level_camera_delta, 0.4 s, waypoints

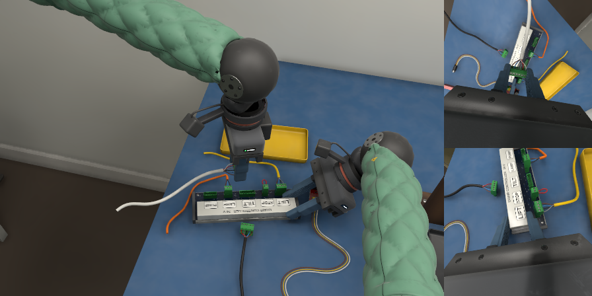R 149 699 458, -72 70 -4, -6 0 100, 34. L 35 564 450, -2 100 -1, -17 0 99, 30. Camera 728, 1 75 66, 100 -1 0

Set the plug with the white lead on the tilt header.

R500500500500500500467 L506506511501535500470
